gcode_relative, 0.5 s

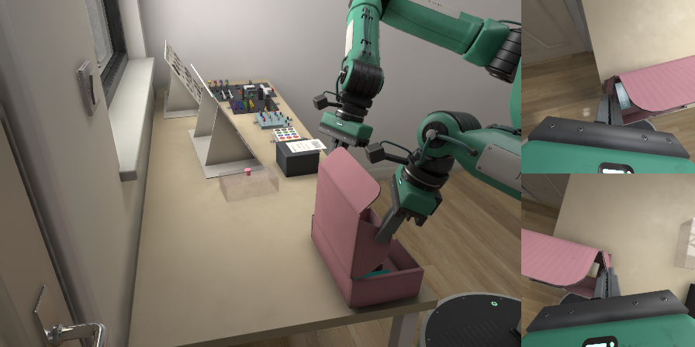R 612 -123 185, 33 13 -94, 42 -91 2, 2. L 610 122 182, 33 -14 -93, -41 -91 -1, 2. Base. Camera 935 637 625, -18 -86 -48, -98 22 -3

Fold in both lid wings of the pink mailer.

T1 G91 G1 X-18.1 Y14.6 Z-6.3 A3.2 B-6.4 C-19.4 S0.0
T2 G91 G1 X-17.3 Y-13.6 Z-6.4 A-3.0 B-6.9 C19.8 S0.0
